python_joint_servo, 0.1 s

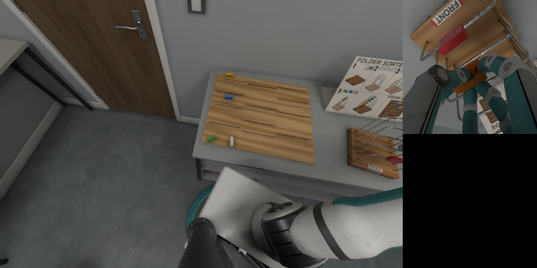R joints 40 33 85 13 52 -55, 581 -382 179, 24 2 -97, 96 14 24, 10, tips 0 -13 147, 28 -8 150, 7 11 149, -7 11 149, -28 -8 151. Torso joints 641. Base. Camera -4 214 765, 37 21 -90, 49 -87 0
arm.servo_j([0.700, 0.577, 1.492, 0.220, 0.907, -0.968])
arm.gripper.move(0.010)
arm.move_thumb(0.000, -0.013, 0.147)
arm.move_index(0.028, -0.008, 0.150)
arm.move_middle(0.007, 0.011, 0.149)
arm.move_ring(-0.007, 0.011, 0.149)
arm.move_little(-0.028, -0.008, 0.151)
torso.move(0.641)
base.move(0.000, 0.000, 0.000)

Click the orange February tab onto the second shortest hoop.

arm.servo_j([0.695, 0.578, 1.493, 0.220, 0.899, -0.968])
arm.gripper.move(0.000)
arm.move_thumb(0.000, 0.001, 0.139)
arm.move_index(0.017, -0.005, 0.146)
arm.move_middle(0.003, 0.000, 0.144)
arm.move_ring(-0.002, -0.001, 0.143)
arm.move_little(-0.016, -0.006, 0.146)
